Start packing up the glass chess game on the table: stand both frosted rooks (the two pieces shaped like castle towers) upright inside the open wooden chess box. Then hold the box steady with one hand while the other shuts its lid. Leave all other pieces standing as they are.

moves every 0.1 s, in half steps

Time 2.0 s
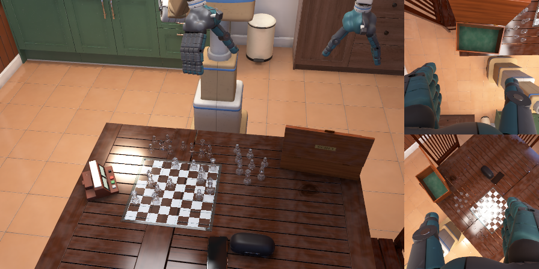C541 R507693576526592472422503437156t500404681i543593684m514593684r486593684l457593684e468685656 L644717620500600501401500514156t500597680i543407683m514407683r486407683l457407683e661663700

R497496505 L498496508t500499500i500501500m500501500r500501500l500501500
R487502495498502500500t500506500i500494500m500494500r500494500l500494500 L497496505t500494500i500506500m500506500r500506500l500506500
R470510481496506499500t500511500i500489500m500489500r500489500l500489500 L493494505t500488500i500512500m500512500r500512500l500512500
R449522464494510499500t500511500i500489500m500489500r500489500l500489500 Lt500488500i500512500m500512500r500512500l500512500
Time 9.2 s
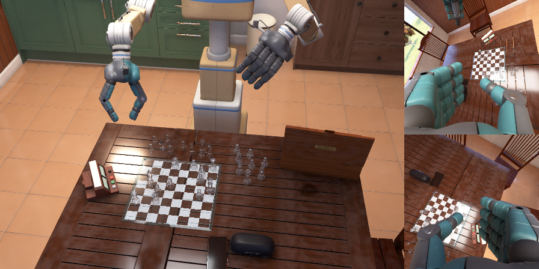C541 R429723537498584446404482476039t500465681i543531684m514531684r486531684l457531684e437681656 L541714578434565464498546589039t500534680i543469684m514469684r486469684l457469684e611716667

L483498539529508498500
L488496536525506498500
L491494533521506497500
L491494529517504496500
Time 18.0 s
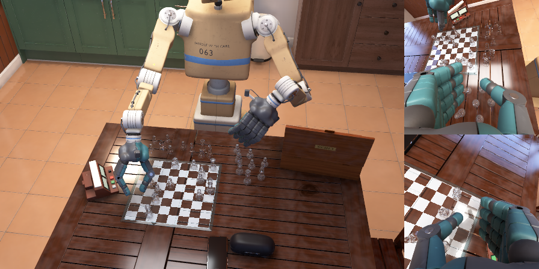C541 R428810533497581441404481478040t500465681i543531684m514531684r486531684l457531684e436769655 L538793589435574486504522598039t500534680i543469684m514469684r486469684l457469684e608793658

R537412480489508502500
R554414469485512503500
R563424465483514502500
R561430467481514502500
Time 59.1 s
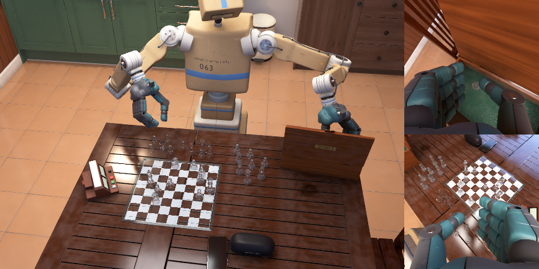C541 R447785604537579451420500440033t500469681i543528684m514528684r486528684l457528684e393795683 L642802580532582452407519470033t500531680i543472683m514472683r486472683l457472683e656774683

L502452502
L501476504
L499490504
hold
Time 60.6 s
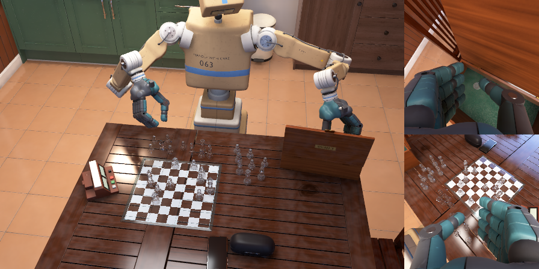C541 R447785604537579451420500440033t500469681i543528684m514528684r486528684l457528684e395795685 L642798580532582452406519470033t500531680i543472683m514472683r486472683l457472683e655770682

R497498503e515500505 Le487514493
Re517498508 Le485514495
Re519500508 Le485514495
Re521498509 L497496503e483512494
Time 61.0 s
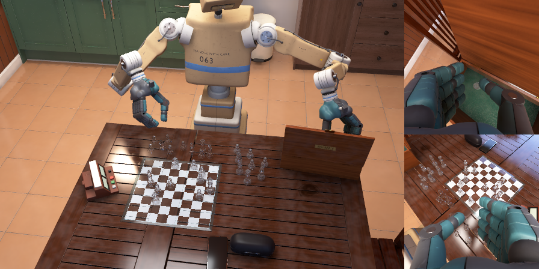C541 R447785604537579451420500440033t500469681i543528684m514528684r486528684l457528684e397793688 L642798580532582452406519470033t500531680i543472683m514472683r486472683l457472683e654770683

R497500503e520498511 Le482514496
Re522496511 Le482510496
Re524496512 Le482508498
Re524492512 Le480506499
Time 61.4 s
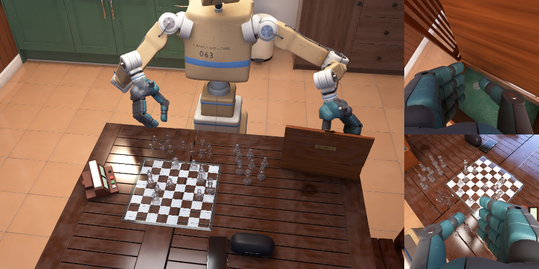C541 R447785604537579451420500440033t500469681i543528684m514528684r486528684l457528684e399792691 L642798580532582452406519470033t500531680i543472683m514472683r486472683l457472683e651769684

Re526492514 Le478506499
Re526490514 Le478504499
Re526490514 Le477504501
Re526488514 Le477502501
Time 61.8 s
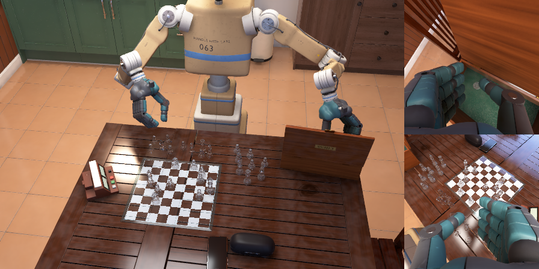C541 R447786604537579451420500440033t500469681i543528684m514528684r486528684l457528684e403789696 L642798581532582452406519470033t500531680i543472683m514472683r486472683l457472683e648768686

Re526488514 L498496502e475500501
Re526486514 Le475498501
Re526486514 Le477498501
Re524484514 Le477496503
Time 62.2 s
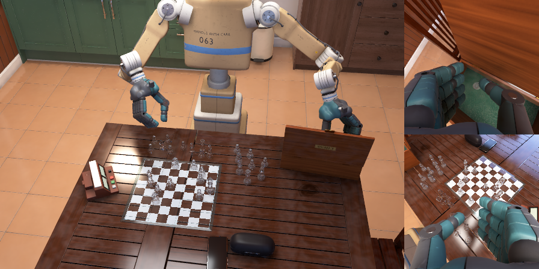C541 R447786604537579451420500440033t500469681i543528684m514528684r486528684l457528684e407786700 L642798580532582452406518470033t500531680i543472683m514472683r486472683l457472683e645766687

Re526484514 Le477494503
Re524482514 Le475492502
R499496504e526480514 Le475492502
Re524478514 Le475490502
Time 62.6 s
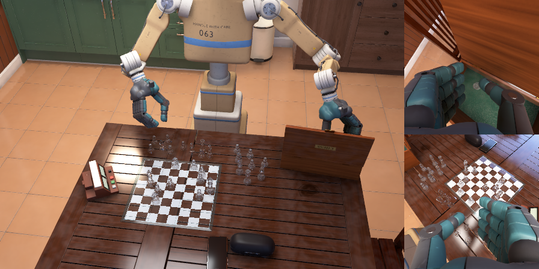C541 R447785604537579451420500440033t500469681i543528684m514528684r486528684l457528684e412781704 L642798580531582452406518470033t500531680i543472683m514472683r486472683l457472683e641763689

Re524478514 L497496503e475488502
Re524478512 Le475488502
Re524476512 Le475486501
Re522474511 Le475484501
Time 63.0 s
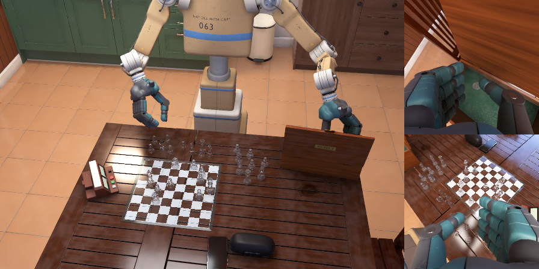C541 R447785604537579451420500440033t500469681i543528684m514528684r486528684l457528684e416776708 L642798580531582452406518470033t500531680i543472683m514472683r486472683l457472683e638760691

Re522474511 Le475484501
Re522474511 Le475482501
Re520472511 Le476482499
Re521472509 L498494502e476480499
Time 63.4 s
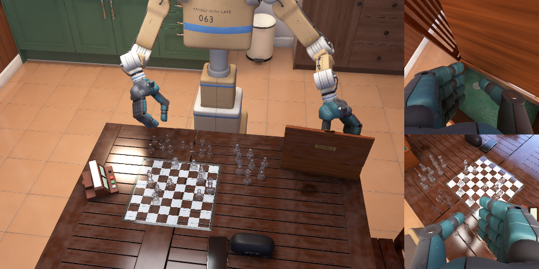C541 R447786604537579451420500440033t500469681i543528684m514528684r486528684l457528684e420771712 L642798581532582452406518470033t500531680i543472683m514472683r486472683l457472683e634755693

Re521470509 Le476480499
Re519470508 Le476478499
Re519470506 Le476478499
Re517470506 Le478476497
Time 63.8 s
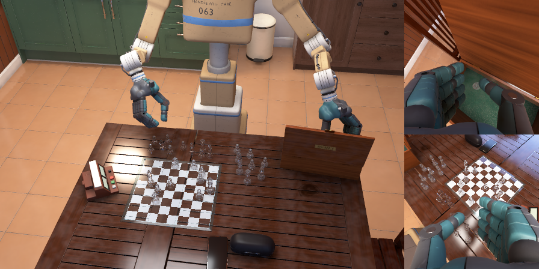C541 R447785604537579451420500440033t500469681i543528684m514528684r486528684l457528684e423764715 L642798580531582452406518470033t500531680i543472683m514472683r486472683l457472683e630750694

Re517468506 L497494503e478476497
R499496504e517468506 Le476474497
Re516466504 Le477474495
Re516466504 Le477472495
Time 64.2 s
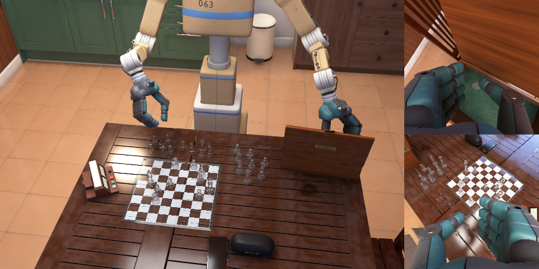C541 R447785604537579451420500440033t500469681i543528684m514528684r486528684l457528684e426757717 L642798580532582452406518470033t500531680i543472683m514472683r486472683l457472683e626744694

Re514468501 L497496503e479476493
Re510472500 Le481478492
Re509476498 Le483480492
Re509478498 L498494502e486482491
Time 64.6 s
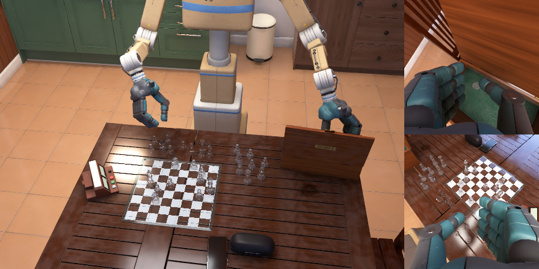C541 R447785604537579451420500440033t500469681i543528684m514528684r486528684l457528684e428751719 L642798581531582452406518470033t500531680i543472683m514472683r486472683l457472683e623739695

Re507480497 Le486484491
Re507480495 Le488484491
Re507482495 Le488486491
R499494504e505484495 L497494503e490488491
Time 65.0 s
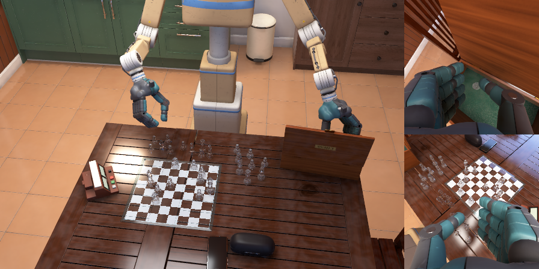C541 R447785604537579451420500440033t500469681i543528684m514528684r486528684l457528684e430747719 L642798580532582452406518470033t500531680i543472683m514472683r486472683l457472683e621736694

Re503486495 L497494503e490490491
Le492490490
hold
hold
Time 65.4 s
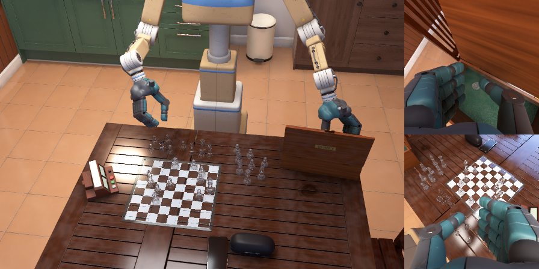C541 R447785604537579451420500440033t500469681i543528684m514528684r486528684l457528684e430745720 L642798580531582452406518470033t500531680i543472683m514472683r486472683l457472683e621734694

hold
hold
L498486508501508496500t500504500i500496500m500496500r500496500l500496500
L497478514502516492500t500508500i500492500m500492500r500492500l500492500
L496472520500524490500t500508500
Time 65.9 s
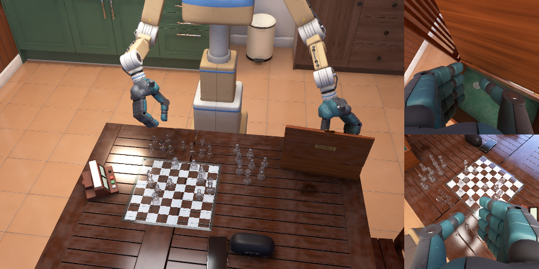C541 R447785604537579451420500440033t500469681i543528684m514528684r486528684l457528684e430746720 L642796582531582451405521475038t500533681i543469683m514469683r486469683l457469683e622734696

L495470523501528488500
L496472526503530486500
L494476525503532486500
L494482525501532486500
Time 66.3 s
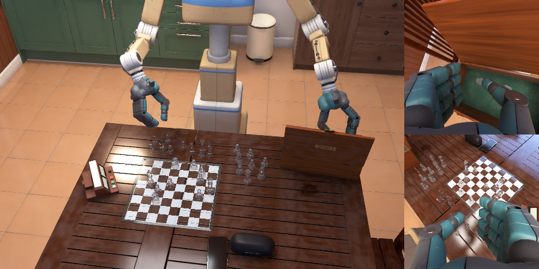C541 R447785605537579451420500440033t500469681i543528684m514528684r486528684l457528684e430745720 L641791586527580446405531498049t500539681i543464683m514464683r486464683l457464683e628733704

L495484523501532486500
L495486523501532486500
L496488526503532486500
L496490526503532486500
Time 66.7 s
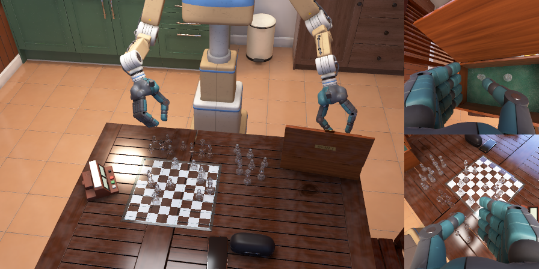C541 R447785604537579451420500440033t500469681i543528684m514528684r486528684l457528684e430745720 L639789591521578441411540522049t500539681i543464683m514464683r486464683l457464683e633731712

L494490525501532486500
L494492525501530486500
L494492525503530486500
L497494524503532486500
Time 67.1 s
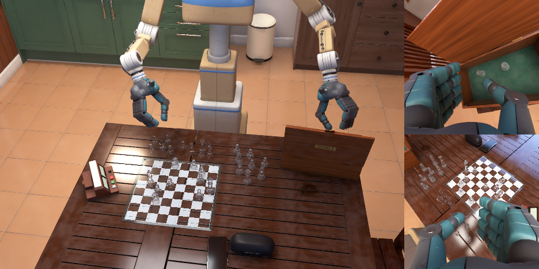C541 R447785605537579451420500440033t500469681i543528684m514528684r486528684l457528684e430745720 L638788596515577439424548543049t500539681i543464683m514464683r486464683l457464683e637728718

L495496523503532488500
L496496526503532486500
L494496525501532486500
L496498526501532486500
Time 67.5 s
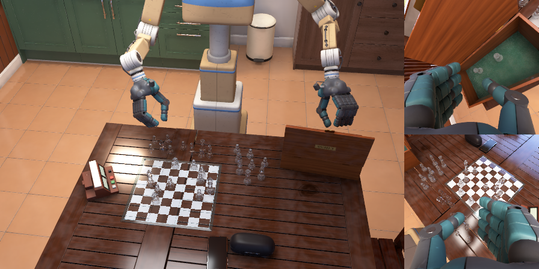C541 R447785604537579451420500440033t500469681i543528684m514528684r486528684l457528684e430745719 L637788601507578437442554561049t500539681i543464683m514464683r486464683l457464683e642724724

L495498523503532486500
L495500523503530486500
R498498502 L495502523503530486500
L497506524503532486500
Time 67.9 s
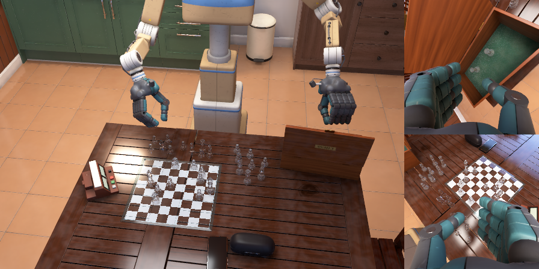C541 R447785604537579451420500440033t500469681i543528684m514528684r486528684l457528684e430745719 L636789606500579438464558573049t500539681i543464683m514464683r486464683l457464683e645721727

L497508524501532486500
L494510525501532486500
L494512525503532486500
L495516523503532486500
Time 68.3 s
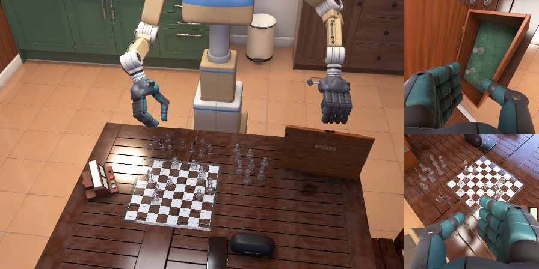C541 R447785604537579451420500440033t500469681i543528684m514528684r486528684l457528684e430745719 L635792611493580441489559580049t500539681i543464683m514464683r486464683l457464683e646719730

L495520523503532486500
L493526523503530486500
L493528521503528486500
L494524517502522490500
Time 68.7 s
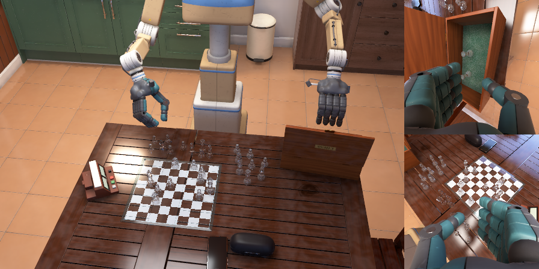C541 R447785604537579451420500440033t500469681i543528684m514528684r486528684l457528684e430745719 L634798615488582445514557581049t500539681i543464683m514464683r486464683l457464683e645721731

L497518512501514494500
L498508508501506496500
L499500504500502498500
hold
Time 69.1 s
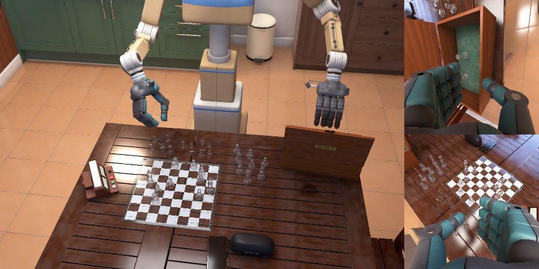C541 R447785604537579451420500440033t500469681i543528684m514528684r486528684l457528684e430745719 L634801617486583446522556580049t500539681i543464683m514464683r486464683l457464683e644722731

hold
L500516502t500497500i500502500m500502500r500502500l500502500
L500538502t500497499i500501500m500501500r500501500l500501500
L500548502500498500500t500492498i500503500m500503500r500503500l500503500
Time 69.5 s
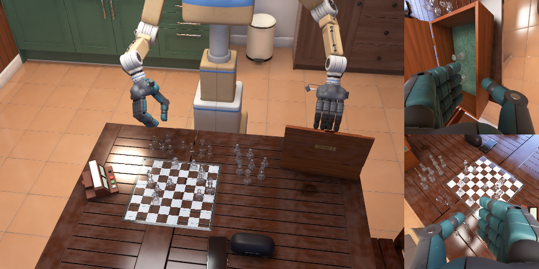C541 R447785604537579451420500440033t500469681i543528684m514528684r486528684l457528684e430745719 L634807617486583446521556580047t500538680i543465683m514465683r486465683l457465683e641725731

L500544500t500498499i500501500m500501500r500501500l500501500
L500542502t500494499i500503500m500503500r500503500l500503500
L498538502t500501501i500501500m500501500r500501500l500501500
L498534502
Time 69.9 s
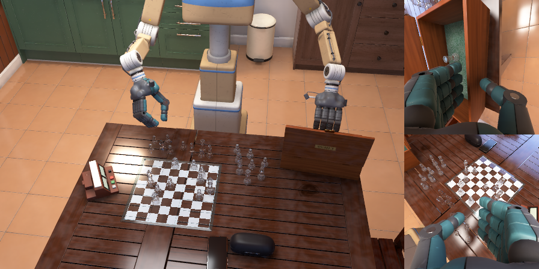C541 R447785604537579451420500440033t500469681i543528684m514528684r486528684l457528684e430745719 L634816616486583446521556580041t500534679i543467683m514467683r486467683l457467683e636730728

L497528503
L499514504
Lt500501500
L500496502t500501500
Lt500497500i500502500m500502500r500502500l500502500
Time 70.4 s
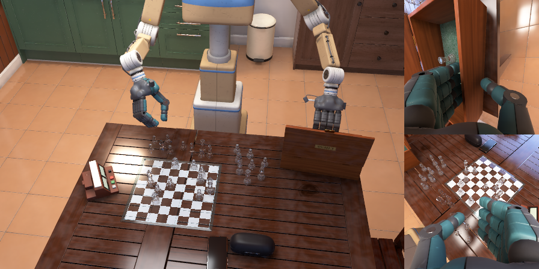C541 R447785604537579451420500440033t500469681i543528684m514528684r486528684l457528684e430745719 L634820616487583446521556580043t500536680i543467683m514467683r486467683l457467683e633732727

Lt500495500i500504500m500504500r500504500l500504500
Li500504500m500504500r500504500l500504500
Lt500495500i500504500m500504500r500504500l500504500
Lt500495500i500504500m500504500r500504500l500504500
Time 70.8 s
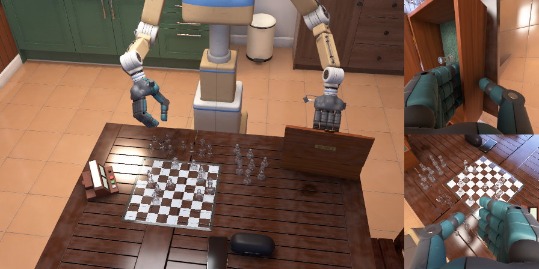C541 R447785604537579451420500440033t500469681i543528684m514528684r486528684l457528684e430745719 L634820616487583446521556580035t500532680i543471683m514471683r486471683l457471683e633732727

Lt500495500i500504500m500504500r500504500l500504500
Lt500495500i500504500m500504500r500504500l500504500
Lt500495500i500504500m500504500r500504500l500504500
Lt500495500i500504500m500504500r500504500l500504500
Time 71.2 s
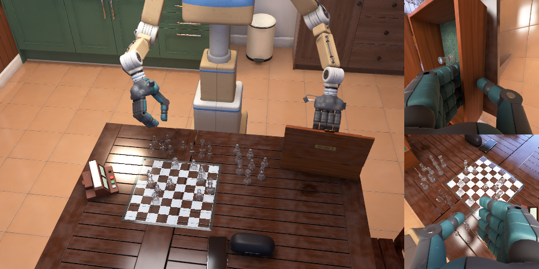C541 R447785604537579451420500440033t500469681i543528684m514528684r486528684l457528684e430745719 L634820616487583446521556580024t500526680i543476683m514476683r486476683l457476683e633732727

Lt500495500i500504500m500504500r500504500l500504500
Lt500495500i500504500m500504500r500504500l500504500
Lt500495500i500504500m500504500r500504500l500504500
Lt500501500i500504500m500504500r500504500l500504500
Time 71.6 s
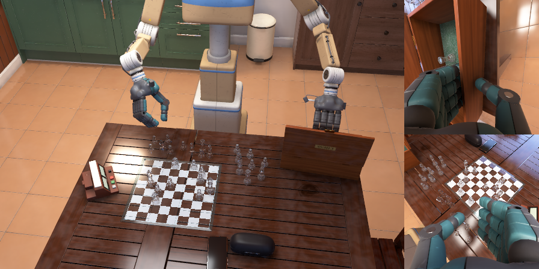C541 R447785604537579451420500440033t500469681i543528684m514528684r486528684l457528684e430745719 L635820617487583446521556581016t500522680i543481683m514481683r486481683l457481683e633732727

Li500504500m500504500r500504500l500504500
Lt500502500i500504500m500504500r500504500l500504500
Li500504500m500504500r500504500l500504500
Li500504500m500504500r500504500l500504500
Li500499500m500504500r500504500l500504500
Lm500499500r500504500l500504500
Lr500499500l500504500
Ll500505500
hold
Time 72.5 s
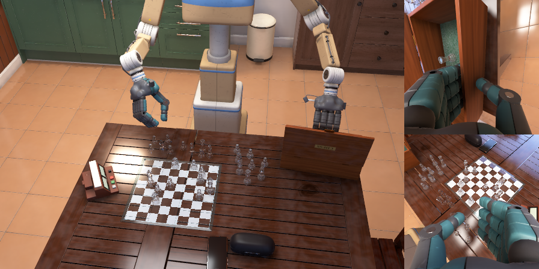C541 R447785604537579451420500440033t500469681i543528684m514528684r486528684l457528684e430745719 L634820616487583446521555581012t500524680i543486683m514486683r486486683l457486683e633732727

Ll500505500
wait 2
Lt500495499i500501500m500501500r500501500l500501500
Lt500486495i500506498m500506498r500506498l500506498
Lt500477490i500510496m500510496r500510496l500510496
Lt500475489i500511496m500511496r500511496l500511496
Li500511496m500511496r500511496l500511496
hold
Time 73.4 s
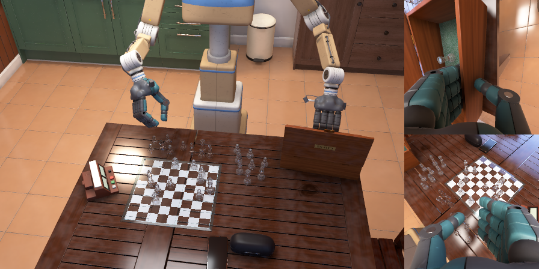C541 R447785604537579451420500440033t500469681i543528684m514528684r486528684l457528684e430745719 L635820616487584447521554581006t500520679i543488683m514488683r486488683l457488683e633732727

hold
L503496513496504501500
L506496526496510501500
L507496541496516501500
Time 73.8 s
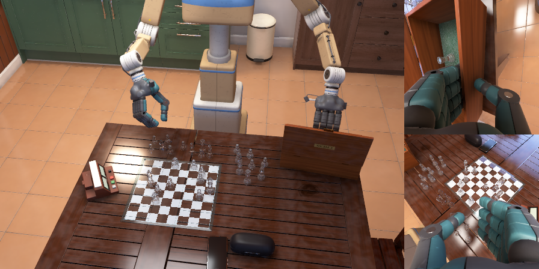C541 R447785604537579451420500440033t500469681i543528684m514528684r486528684l457528684e430745719 L635820618485584448523554581005t500519679i543488683m514488683r486488683l457488683e634731727

L498496553496520501500
L478496559494524501500
L454496559494528501500
L433496552496526501500
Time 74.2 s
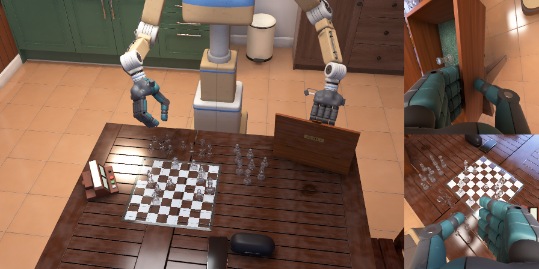C541 R447785605537579451420500440033t500469681i543528684m514528684r486528684l457528684e430745720 L632820629478584451535554577005t500519678i543488683m514488683r486488683l457488683e637729735

L421496541496524501500t500480491i500511495m500511495r500511495l500511495
L416494534495520503500
L416494528493518503500
L421494523493516503500
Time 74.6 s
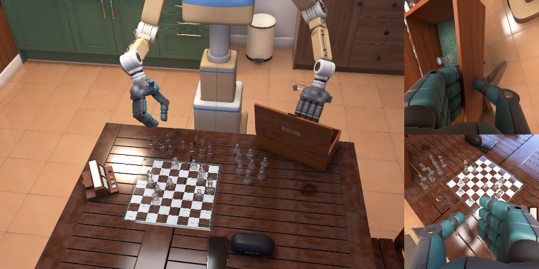C541 R447785604537579451420500440033t500469681i543528684m514528684r486528684l457528684e430745719 L616821636473585454545553572004t500519678i543488683m514488683r486488683l457488683e632732742

L430494521495514505500
L445492516495512505500
L460492512t500481492
L476492505
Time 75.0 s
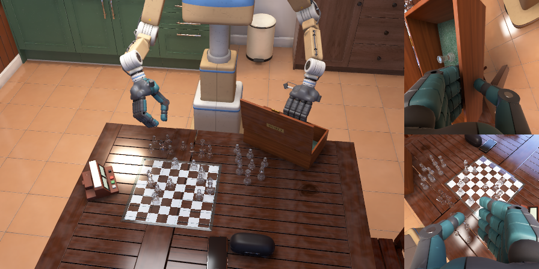C541 R447785604537579451420500440033t500469681i543528684m514528684r486528684l457528684e430745719 L605821639470585456549553569004t500519678i543488683m514488683r486488683l457488683e626736745

L487492503
hold
L496492501495504503500
hold
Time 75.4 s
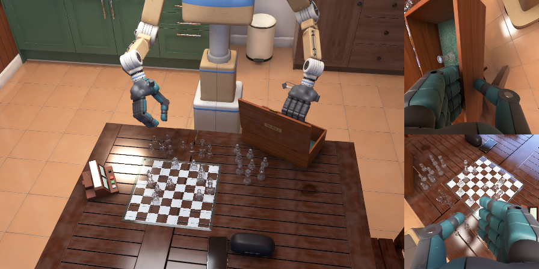C541 R447785604537579451420500440033t500469681i543528684m514528684r486528684l457528684e430745719 L604821640469585456549553569004t500519678i543488683m514488683r486488683l457488683e625736745

L496492501
L489492504495504505500
L478492505t500482493
L467492509495506503500
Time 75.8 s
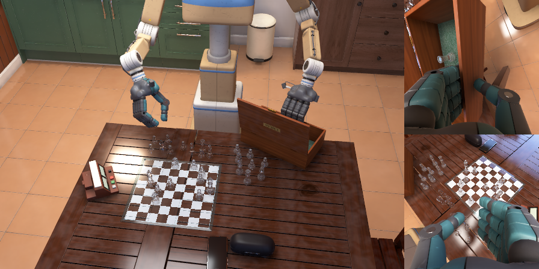C541 R447785604537579451420500440033t500469681i543528684m514528684r486528684l457528684e430745719 L603821640469585457550553568004t500519678i543488683m514488683r486488683l457488683e625736746

L460492512
L459494511495506505500
L460494512495506505500
L460492512495506503500
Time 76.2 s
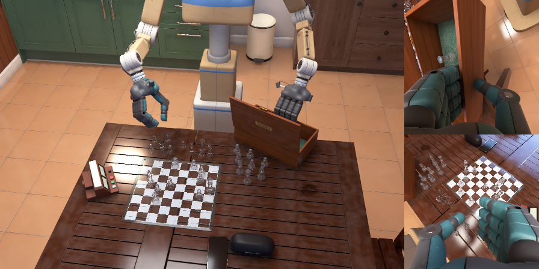C541 R447785604537579451420500440033t500469681i543528684m514528684r486528684l457528684e430745719 L595821642468584457551553567004t500519678i543488683m514488683r486488683l457488683e619739748

L460492512495506503500
L467494509495506505500
L473492508495506505500
L484492507
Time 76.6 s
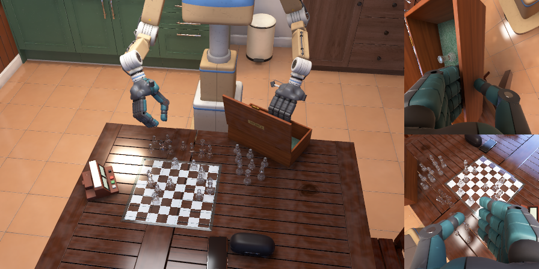C541 R447785604537579451420500440033t500469681i543528684m514528684r486528684l457528684e430745719 L589821643467585458553553566004t500519678i543488683m514488683r486488683l457488683e614741750

hold
hold
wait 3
L498492502t500483494i500511495m500511495r500511495l500511495
L496490501
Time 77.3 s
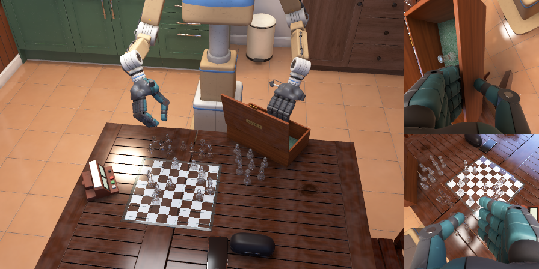C541 R447785604537579451420500440033t500469681i543528684m514528684r486528684l457528684e430745719 L588821643467584458554554565004t500519678i543488683m514488683r486488683l457488683e614741750

hold
hold
hold
R509502512496494499500t500501500i500498500m500498500r500498500l500498500 Lt500491498i500506498m500506498r500506498l500506498
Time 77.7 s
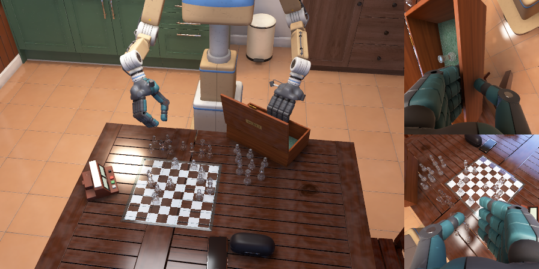C541 R447785604537579451420500440033t500469681i543528684m514528684r486528684l457528684e430745719 L588821643467585458554553565005t500519678i543488683m514488683r486488683l457488683e614741750

R524510522491486496500 L498488502t500499500i500499500m500499500r500499500l500499500
R538518531487480495500 L497474503t500501500
R547520537485474495500 L499460504t500501500i500498500m500498500r500498500l500498500
R554524543483470494500 L499446504t500500499i500499499m500499499r500499499l500499499
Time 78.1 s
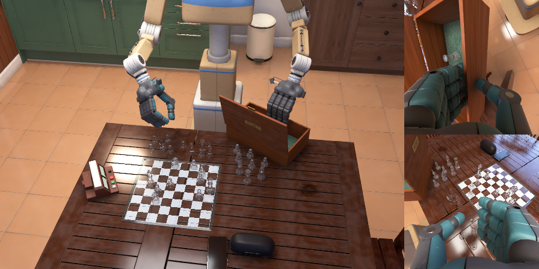C541 R457790611548572450432496427031t500470681i543526684m514526684r486526684l457526684e434748726 L587815643466584457553555564011t500523679i543486683m514486683r486486683l457486683e616740750

R554526543483470494500 L500434502t500498498i500501499m500501499r500501499l500501499
R552526543483470494500 L492430492t500504499i500494500m500494500r500494500l500494500
R553524539483470492500 L485430484t500513500i500485500m500485500r500485500l500485500
R552526541483470492500 L477428474t500520502i500483501m500483501r500483501l500483501
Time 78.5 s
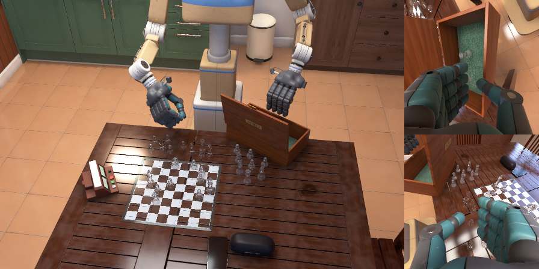C541 R469796620562563454449488415031t500470681i543526684m514526684r486526684l457526684e439750732 L585800641465583457553556564024t500528678i543478683m514478683r486478683l457478683e622737750

R552524541483470494500 L472428469t500520502i500482501m500482501r500482501l500482501
R554524543483470494500 L470426469500498500500t500514501i500486500m500486500r500486500l500486500
R556522541483470492500 L470428469500498502500t500507501
R554524543483468494500 L469430466
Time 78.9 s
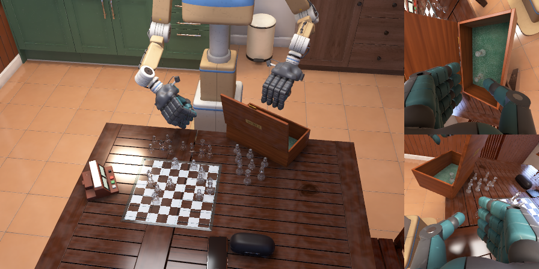C541 R482802629575555462469478407031t500470681i543526684m514526684r486526684l457526684e444752735 L579785633465583456552556565054t500542680i543462683m514462683r486462683l457462683e624737741

R554526543483468494500 L467428464i500498500m500498500r500498500l500498500
R552524541483470494500 L466432461
R552524541483470494500 L462436459
R553524539483470494500 L457440455500498502500t500499500
